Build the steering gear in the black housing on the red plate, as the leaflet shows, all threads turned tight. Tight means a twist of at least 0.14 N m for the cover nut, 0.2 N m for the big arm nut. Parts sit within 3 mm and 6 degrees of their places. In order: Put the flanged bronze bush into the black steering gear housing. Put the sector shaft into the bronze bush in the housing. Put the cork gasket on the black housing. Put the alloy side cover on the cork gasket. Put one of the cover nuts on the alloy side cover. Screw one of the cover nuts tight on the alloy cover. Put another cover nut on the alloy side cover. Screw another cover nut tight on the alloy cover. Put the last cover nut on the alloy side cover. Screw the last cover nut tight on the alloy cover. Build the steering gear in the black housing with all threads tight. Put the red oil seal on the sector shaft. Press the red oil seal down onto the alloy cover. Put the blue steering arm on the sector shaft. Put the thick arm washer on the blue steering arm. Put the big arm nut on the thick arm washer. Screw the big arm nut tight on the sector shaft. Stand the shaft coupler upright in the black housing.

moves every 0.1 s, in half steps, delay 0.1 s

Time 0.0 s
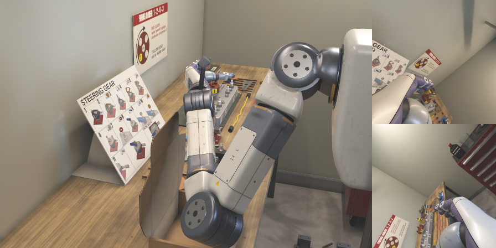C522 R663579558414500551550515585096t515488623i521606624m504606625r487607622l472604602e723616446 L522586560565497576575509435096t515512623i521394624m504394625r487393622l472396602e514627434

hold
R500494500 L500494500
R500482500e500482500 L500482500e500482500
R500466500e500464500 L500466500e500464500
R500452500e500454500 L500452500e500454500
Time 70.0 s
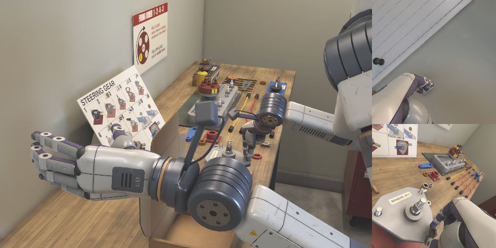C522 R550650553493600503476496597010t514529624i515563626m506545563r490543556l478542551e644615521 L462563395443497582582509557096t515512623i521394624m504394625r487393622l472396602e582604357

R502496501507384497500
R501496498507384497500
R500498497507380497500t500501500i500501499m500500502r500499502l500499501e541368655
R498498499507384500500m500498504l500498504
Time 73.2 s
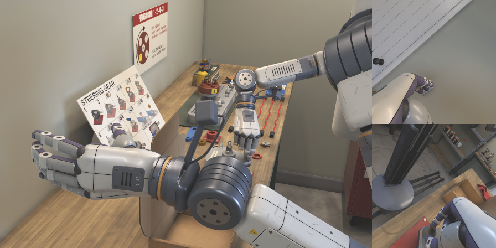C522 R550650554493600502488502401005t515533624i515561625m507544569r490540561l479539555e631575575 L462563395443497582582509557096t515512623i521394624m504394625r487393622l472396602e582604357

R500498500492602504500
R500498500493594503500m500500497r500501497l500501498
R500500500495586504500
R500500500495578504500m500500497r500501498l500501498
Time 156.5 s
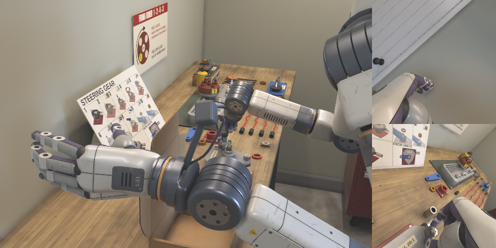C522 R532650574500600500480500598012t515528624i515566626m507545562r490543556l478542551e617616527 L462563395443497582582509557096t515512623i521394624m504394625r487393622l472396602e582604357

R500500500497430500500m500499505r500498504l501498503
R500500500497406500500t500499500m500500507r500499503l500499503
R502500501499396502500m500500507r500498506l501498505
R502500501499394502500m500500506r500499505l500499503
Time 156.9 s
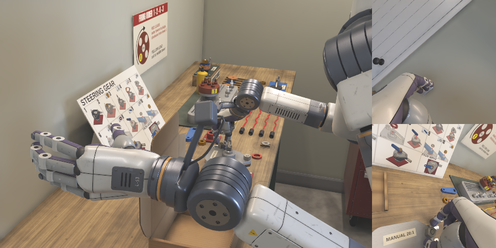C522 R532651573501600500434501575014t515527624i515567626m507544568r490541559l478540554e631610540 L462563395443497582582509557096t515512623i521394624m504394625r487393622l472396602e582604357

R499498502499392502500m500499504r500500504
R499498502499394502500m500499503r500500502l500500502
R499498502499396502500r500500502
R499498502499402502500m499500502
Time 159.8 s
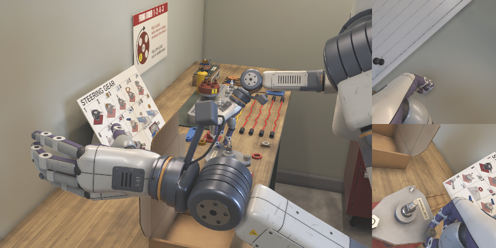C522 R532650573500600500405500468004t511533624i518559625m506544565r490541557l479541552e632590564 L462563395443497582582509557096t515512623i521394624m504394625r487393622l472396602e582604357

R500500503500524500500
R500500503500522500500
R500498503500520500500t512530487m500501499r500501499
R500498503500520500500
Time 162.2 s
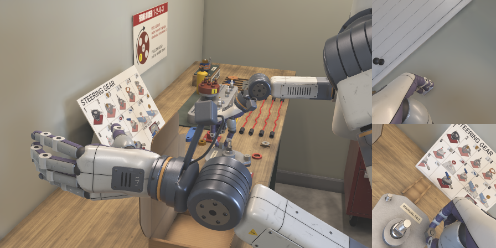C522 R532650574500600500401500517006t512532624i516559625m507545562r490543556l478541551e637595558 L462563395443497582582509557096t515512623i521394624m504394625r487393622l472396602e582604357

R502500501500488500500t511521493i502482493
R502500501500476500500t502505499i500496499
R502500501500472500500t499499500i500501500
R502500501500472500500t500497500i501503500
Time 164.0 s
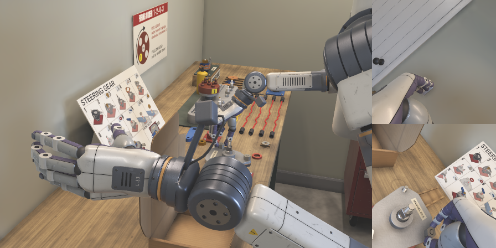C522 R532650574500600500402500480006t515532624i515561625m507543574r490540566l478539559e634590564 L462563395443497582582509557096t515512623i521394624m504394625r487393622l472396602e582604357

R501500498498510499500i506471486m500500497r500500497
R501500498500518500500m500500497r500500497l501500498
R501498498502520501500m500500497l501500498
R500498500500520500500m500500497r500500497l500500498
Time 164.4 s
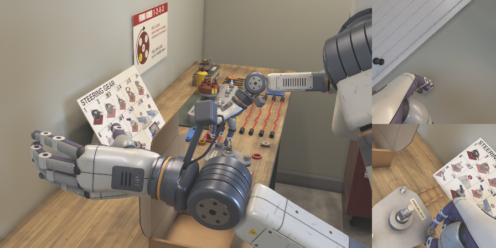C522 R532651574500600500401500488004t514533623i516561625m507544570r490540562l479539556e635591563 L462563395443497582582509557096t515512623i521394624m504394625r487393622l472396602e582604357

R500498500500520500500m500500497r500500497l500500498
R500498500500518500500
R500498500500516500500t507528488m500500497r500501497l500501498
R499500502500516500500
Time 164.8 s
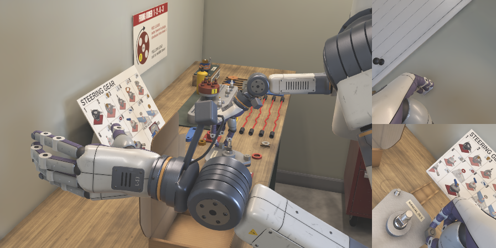C522 R532651573500600499400500501004t512533623i516560625m507544566r490540559l479539554e636592562 L462563395443497582582509557096t515512623i521394624m504394625r487393622l472396602e582604357

R500500503501514498500
R502498501501514498500t509528488i505472487m500501498r499501499l500501499
R502500501500512500500
R500500503500510500500
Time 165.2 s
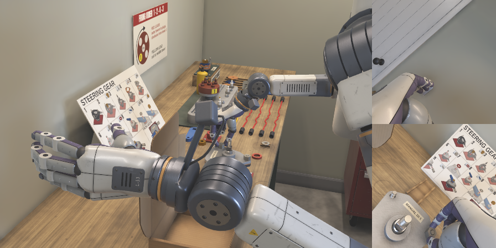C522 R532650573500600500401500510004t511533623i517560625m507544564r490541557l478541552e637593560 L462563395443497582582509557096t515512623i521394624m504394625r487393622l472396602e582604357

R502500501500506500500t511528488i504472487r500501499l500501499
hold
hold
hold
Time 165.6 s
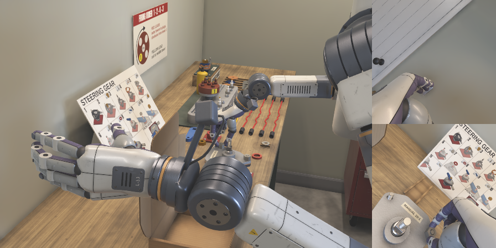C522 R532651573500600499401500514005t511533623i516560625m507545563r490542556l478542551e637594560 L462563395443497582582509557096t515512623i521394624m504394625r487393622l472396602e582604357

hold
R502498501500490500500t507515496i502485495
R502500501500478500500t500499500i500499500
R502500501500472500500t500498500i500502500
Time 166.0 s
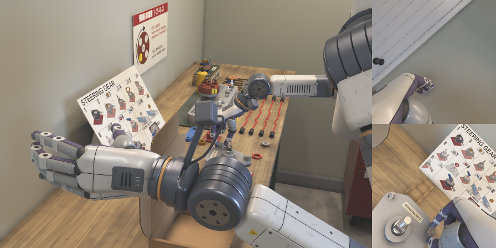C522 R532650573500600499400500506006t511532624i516561625m507545563r490542556l478542551e637593561 L462563395443497582582509557096t515512623i521394624m504394625r487393622l472396602e582604357

R502500501500474500500t500496500i500504500
R500500500500484500500t501494500i500506500m500500502r500499502l500499501
R500498500t502495501i499506500m500500506r500497503l500500503
R500480500t503497501i499503500m500498507r500499506l500499503
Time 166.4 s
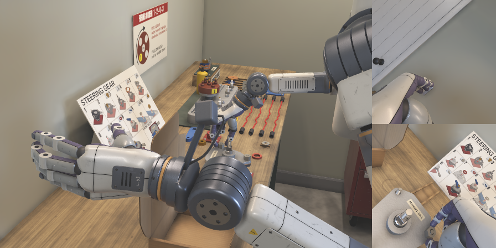C522 R532650574500600499400500494014t512526624i516567626m507544565r490541558l478541552e636591563 L462563395443497582582509557096t515512623i521394624m504394625r487393622l472396602e582604357

R500460500503500502500t502498501i499502500m499499507r500499504l501498506
R503446500509504509500t502499500m499500505r500500503
R506446499515508516500m500500502r500500502l500500503
R509446501521512522500m500500502r500500502l500500502
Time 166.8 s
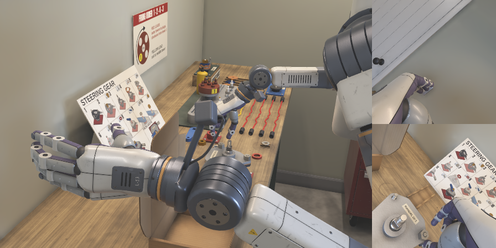C522 R532641574494600505400495497017t514525624i515569626m506543572r490540562l478540558e640588564 L462563395443497582582509557096t515512623i521394624m504394625r487393622l472396602e582604357

R510448503523514526500m500500502r500500502
R516452509523516529500r500500502
R519460514523516529500r500500502
R525478523520516530500l501500501
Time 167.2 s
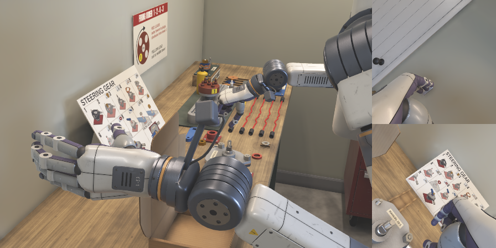C522 R535631576476594523403475505017t515525624i515569626m506543574r490540565l478540559e651588560 L462563395443497582582509557096t515512623i521394624m504394625r487393622l472396602e582604357

R529502528517516527500
R533536533509520521500
R531560535499522514500
R526570529489522505500
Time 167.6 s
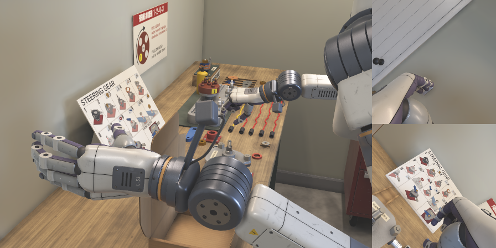C522 R540636583466588532410459516017t515525624i515569626m506543574r490540566l479539560e659596547 L462563395443497582582509557096t515512623i521394624m504394625r487393622l472396602e582604357

R516566522484520495500
R507560517478518486500
R502552514472518480500
R503550512470518476500
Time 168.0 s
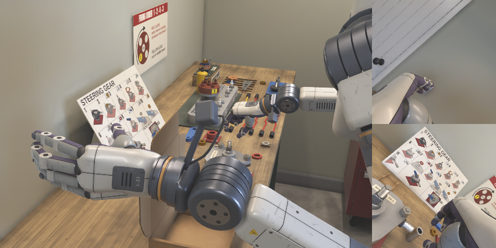C522 R543649587477595523411470533017t515525624i515569626m506543574r490540566l479539560e655600545 L462563395443497582582509557096t515512623i521394624m504394625r487393622l472396602e582604357

R501550508470516476500
R501550508472514477500
R500550507475512477500
R499548504481510482500
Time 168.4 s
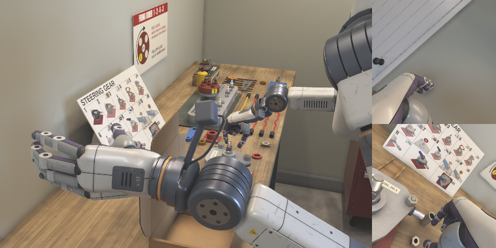C522 R544659588495600505412493546017t515525624i515569626m506543574r490540566l479539560e646600549 L462563395443497582582509557096t515512623i521394624m504394625r487393622l472396602e582604357

R498544503488506489500
R499528502
hold
hold
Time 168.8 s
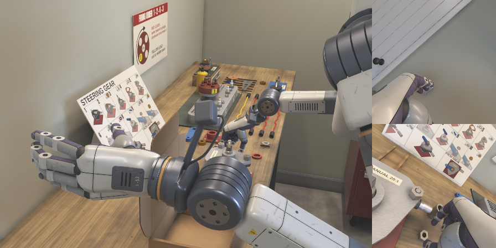C522 R544665588500600500413500549017t515525624i515569626m506543574r490540566l479539560e642602549 L462563395443497582582509557096t515512623i521394624m504394625r487393622l472396602e582604357

hold
hold
R500518500500500497500
R500536500
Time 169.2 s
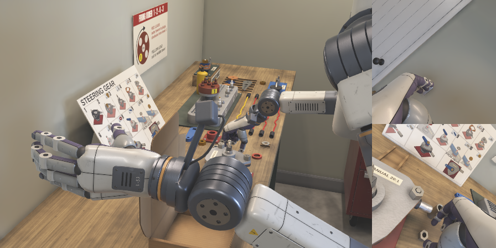C522 R544666588500600500413500549017t515525624i515569626m506543574r490540566l479539560e641602549 L462563395443497582582509557096t515512623i521394624m504394625r487393622l472396602e582604357

R500542500
R500534500
R500520500
hold
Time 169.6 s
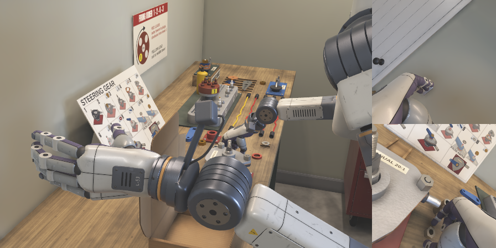C522 R544673588501600499413501549017t515525624i515569626m506543574r490540566l479539560e639604548 L462563395443497582582509557096t515512623i521394624m504394625r487393622l472396602e582604357

hold
Rt500505500i500494500
hold
Ri500494500
Rt500504500i500494500
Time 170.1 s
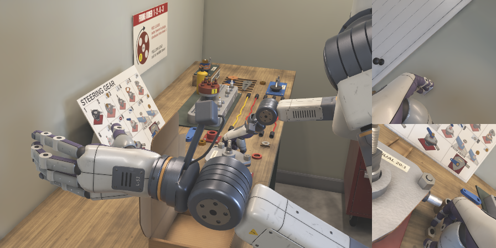C522 R544673588501600500413501549010t515529624i515564626m506543574r490540566l479539560e639604548 L462563395443497582582509557096t515512623i521394624m504394625r487393622l472396602e582604357

Rt500504500i500494500
Rt500504500i501493500
Rt501503499i501495498
Rt501509497i502490496m500500497r500501498l500500498
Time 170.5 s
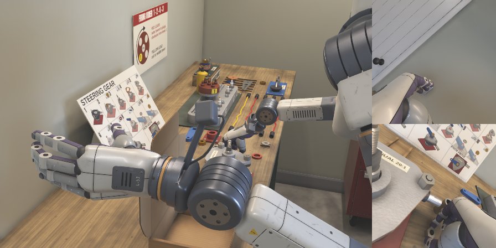C522 R544673588501600500413501549007t515530625i515561627m506543574r490540566l479539560e639604548 L462563395443497582582509557096t515512623i521394624m504394625r487393622l472396602e582604357

Rt502515495i503486494r500500497
Ri502487495m500500497l501500497
Rt502515495i502487495m500500497r500500497
Rt501515496m500500497r500500497l501500498
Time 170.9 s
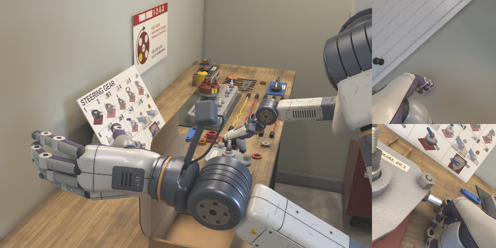C522 R544673588501600500413501549006t515531624i516560625m506544571r490540563l479540557e639604548 L462563395443497582582509557096t515512623i521394624m504394625r487393622l472396602e582604357

Rm500500497l500500498
Ri502486495m500500497r500500497l500500498
hold
Rt502514496m500500497r500501497l500501498
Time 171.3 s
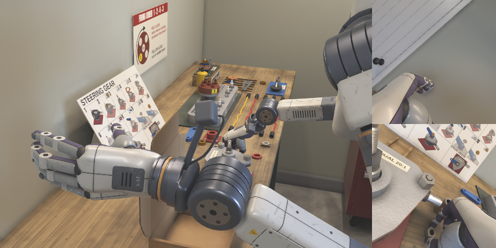C522 R544673588501600500413501549006t515531624i516560625m506544567r490540559l479540554e639604548 L462563395443497582582509557096t515512623i521394624m504394625r487393622l472396602e582604357

R500490500
R500472500m500500497l500501498
R505448494500498500500
R515430483500494500500m500501498r499501499l500501498
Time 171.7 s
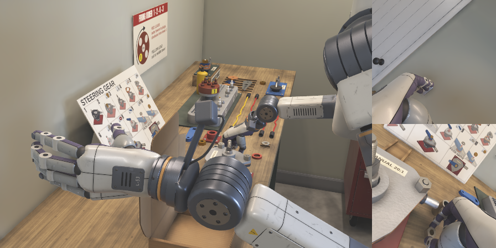C522 R544668588501600500412501548006t515531624i516560625m507544564r490541557l479541552e641602549 L462563395443497582582509557096t515512623i521394624m504394625r487393622l472396602e582604357

R529422467500486500500
R544424450500478500500
R551432436500474500500r500501499
R556442427498472499500
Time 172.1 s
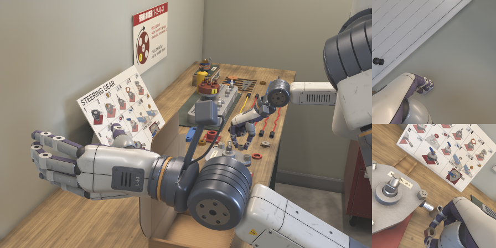C522 R552653579500600501407500536006t515531624i516560625m507545563r490542557l478542551e655593553 L462563395443497582582509557096t515512623i521394624m504394625r487393622l472396602e582604357

R554452418498472499500
R549458412497472500500
R536462410497472500500
R518470414498474499500
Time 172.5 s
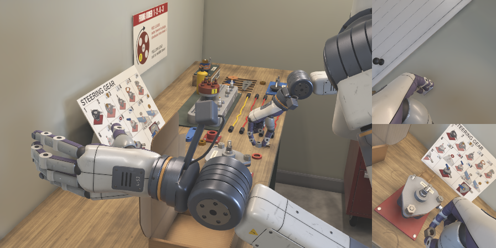C522 R562644561500600500402500518006t515531624i516560625m507545563r490542556l478542551e667582555 L462563395443497582582509557096t515512623i521394624m504394625r487393622l472396602e582604357

R490476426500476500500t503515496r500501500
R459484441500478500500
R428492456498476499500
R405498471498474499500
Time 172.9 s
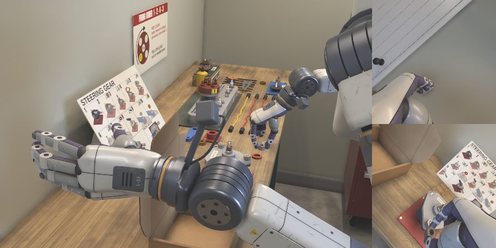C522 R556640548501600500400501501006t516531624i516560625m507545563r490543556l478542551e661586556 L462563395443497582582509557096t515512623i521394624m504394625r487393622l472396602e582604357

R393502487500472500500
R388504495499472502500
R394508500499476502500
R406512504500484500500
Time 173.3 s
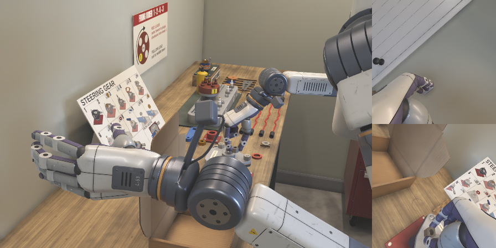C522 R534641546501600500402501482006t516531624i516560625m507545563r490543556l478542551e638595558 L462563395443497582582509557096t515512623i521394624m504394625r487393622l472396602e582604357

R429516506500492500500
R458522504
R484520501
R497512500
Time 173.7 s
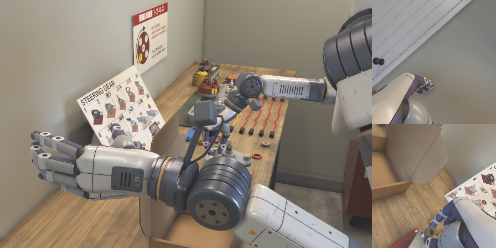C522 R523645547501600500402501478006t516531624i516560625m507545563r490543556l478542551e628599557 L461563395443497582582509557096t515512623i521394624m504394625r487393622l472396602e582604357

hold
hold
hold
R500508503t502517494i502485495
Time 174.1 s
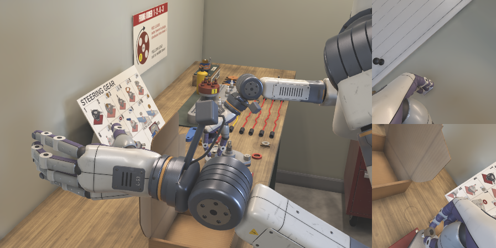C522 R523645547501600500402501478006t516531624i516560625m507545563r490543556l478542551e628599556 L462563395443497582582509557096t515512623i521394624m504394625r487393622l472396602e582604357

R502516504500500503500t502519493i502483494
R500522503
R500520500499502502500i503481493
R500514500500518500500t501517494
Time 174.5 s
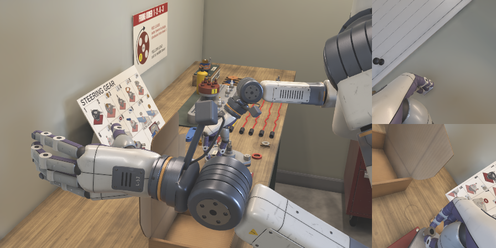C522 R523649547500600500402500479005t516533624i515561626m507545563r490543556l478542551e628600555 L462563395443497582582509557096t515512623i521394624m504394625r487393622l472396602e582604357

R500506500500540500500
R500502500500566500500e507546439
R500502500500586500500
R500502500500598500500
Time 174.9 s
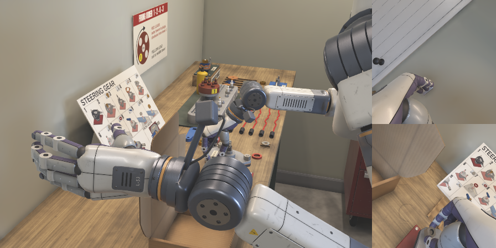C522 R524650547499600499402500520006t516532624i516560626m507545563r490543556l478542551e630608544 L462563395443497582582509557096t515512623i521394624m504394625r487393622l472396602e582604357

R499502502501600498500
R499502502501600498500
R497502500501598498500e437536400
R498502499501582498500e444516445
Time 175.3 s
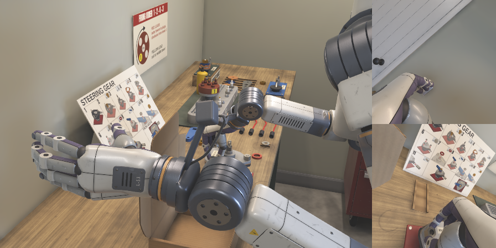C522 R524650547499600499437500578006t515531624i516560625m507545563r490543556l478542551e621618523 L462563395443497582582509557096t515512623i521394624m504394625r487393622l472396602e582604357

R498500499501560498500e457502488
R499502502501532498500
R499502502500514500500
hold
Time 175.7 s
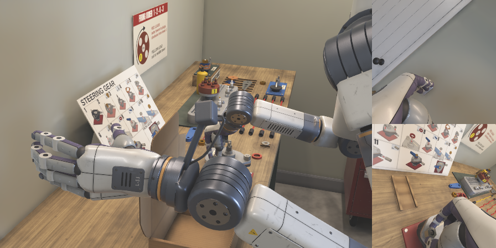C522 R524650547499600500461500592006t514531624i516559625m507545563r490543556l478542551e616618521 L462563395443497582582509557096t515512623i521394624m504394625r487393622l472396602e582604357

hold
Rt505519494i503483494
R499500502500498500500t502510497i501491497
R499500502500494500500t499500500i499500500
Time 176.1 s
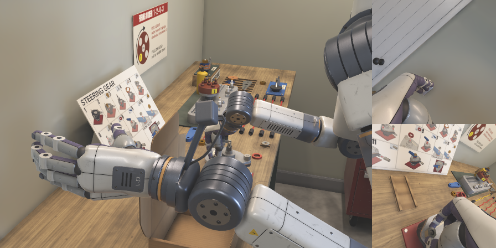C522 R524650547499600500461500592006t515531624i517560626m507545563r490543556l478542551e616618521 L462563395443497582582509557096t515512623i521394624m504394625r487393622l472396602e582604357

R497502500500480500500t499498500i499502500
R500502500500460500500t500496500i500504500
R500500500500434500500t501496500i500507500m500500502r500499502l500499501e550478568
R502500501500410500500t501496500m500497504r500500504l501497503
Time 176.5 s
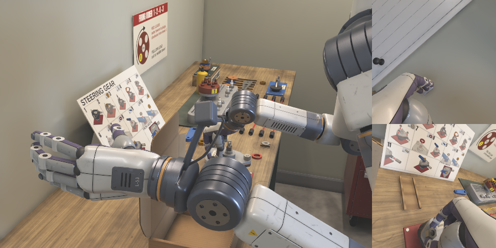C522 R523650547500600500438500579012t514527624i516564626m507545563r490543557l478541551e622616528 L462563395443497582582509557096t515512623i521394624m504394625r487393622l472396602e582604357

R502500501500394500500t501499500m500499507r500499504l501498505
R500498500500388500500i499501500m500500506r500497504
R498498499497390500500m500501505r500497504l500500502
R500498500497392500500m500500505r500499505l500500502
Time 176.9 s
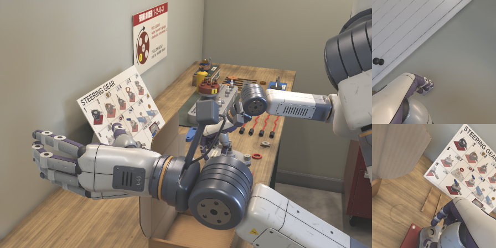C522 R524650547501600501401501515015t515526624i515568626m507544570r490540562l479539556e629604550 L462563395443497582582509557096t515512623i521394624m504394625r487393622l472396602e582604357

R502498501497394500500m500500503
R500498500499396502500m500500502r500500502l500500502
R499498502499396502500r500500501l500500502
R499498502497394500500
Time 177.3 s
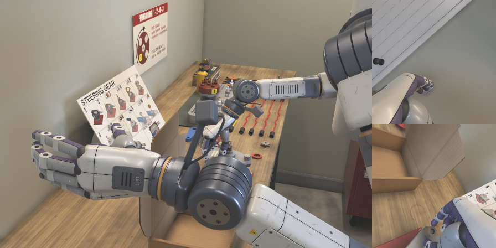C522 R524650547500600501417501445015t515526624i515568626m507543574r490540566l478539558e623591564 L462563395443497582582509557096t515512623i521394624m504394625r487393622l472396602e582604357

R498498499497390500500l501500502
R497498498498388499500
R498498496498386499500
R500498497498386499500
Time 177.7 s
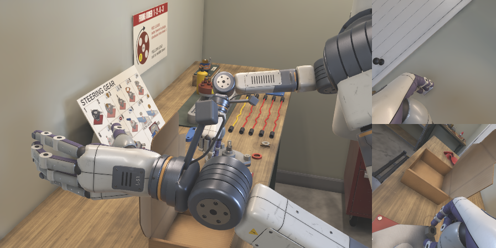C522 R524650547500600500479500402015t515526624i515568626m507543574r490540566l479539560e604588564 L462563395443497582582509557096t515512623i521394624m504394625r487393622l472396602e582604357

R500498497500392500500t500504501i500494500e396468487
R498498499501406498500
R500496500501428498500t500505500i501493500
R500498500501462498500t500506499i500498499
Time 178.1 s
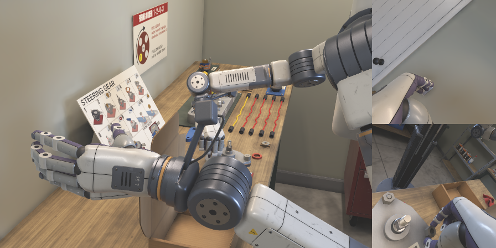C522 R524650547499600500543500410009t515530625i515563626m507543574r490540566l479539560e587583561 L462563395443497582582509557096t515512623i521394624m504394625r487393622l472396602e582604357

R502500501501496498500t500506499
R502500501500532500500t500501500i500496499
R502500501500562500500t501509498i502487497m500500499r500500499l500500499
R502502501500588500500t503518494i504478493m500500497r500500497l500500497
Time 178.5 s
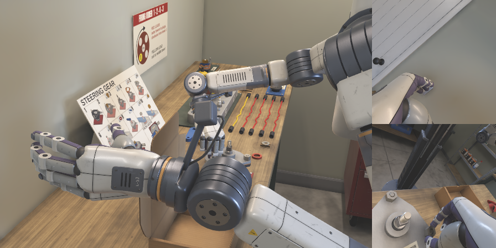C522 R524649547500600500528500404006t514532625i515562626m507543574r490540566l479539560e591584562 L462563395443497582582509557096t515512623i521394624m504394625r487393622l472396602e582604357

R502502501500604500500t503524491i504474490e597518523
R502500501500610500500i504475490m500500497r500500497l501500497
R502500501499612502500t504524490i501475489m500500497r500500497l501501497
R502500501499610502500t509523491m500500497r500500497
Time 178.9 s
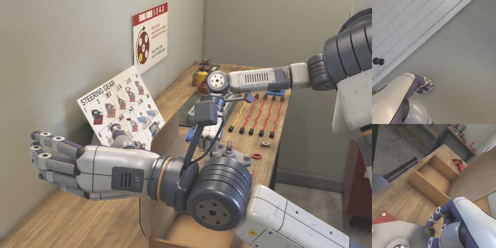C522 R524650547501600500455501410003t510533624i520559626m507543570r490540562l479539556e610588566 L462563395443497582582509557096t515512623i521394624m504394625r487393622l472396602e582604357

R500500500500608503500t511524491m500500497r500500497l500500498
R497500500499608502500i503476490m500500497r500500497l500500498e578540468
R497500500499608502500e568578426
R500500500500608500500t505525490i504477490m500500497r500501498l500501498e549586409
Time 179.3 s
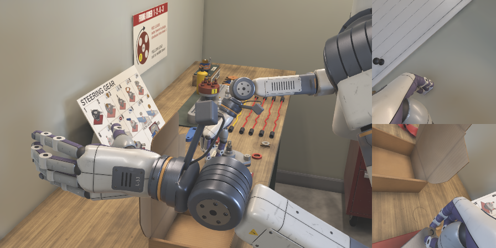C522 R523650547500600499406500465005t517532625i516560625m507544566r491540559l479540553e627596560 L462563395443497582582509557096t515512623i521394624m504394625r487393622l472396602e582604357

R501500498502610501500
R500500497503610500500
R499500494502612501500i497475489m500501498r499501499l500501499
R498498496500612500500t509523491i495476488
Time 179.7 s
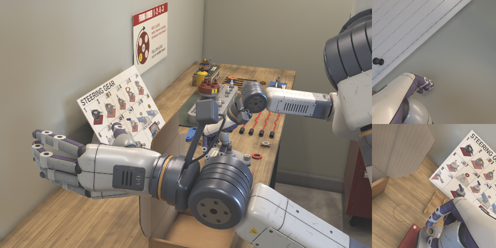C522 R524650547500600499408500540003t511534624i524558626m507544564r490541557l479541552e629611540 L462563395443497582582509557096t515512623i521394624m504394625r487393622l472396602e582604357

R497498498501612498500t509518494i496477489m500501499r500501499
R500498500501598498500t502507498i503491497m500500501r501500500
R500498497501574498500t496501499i508499500m500499501l500499501e446512451
R500498497501518498500t497499499i507502500m500499501r500499501
